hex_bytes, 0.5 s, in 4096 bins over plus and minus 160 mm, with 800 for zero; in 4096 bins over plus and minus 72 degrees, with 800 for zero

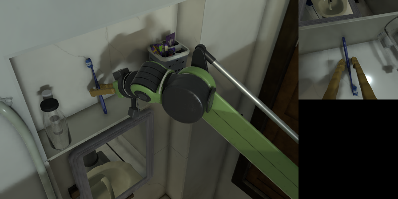R -157 512 671, -62 53 58, -70 -4 -72, 22. Camera 2328, 0 63 77, 100 0 0

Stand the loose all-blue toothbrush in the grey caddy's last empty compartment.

57F80A75880185C7FFC61
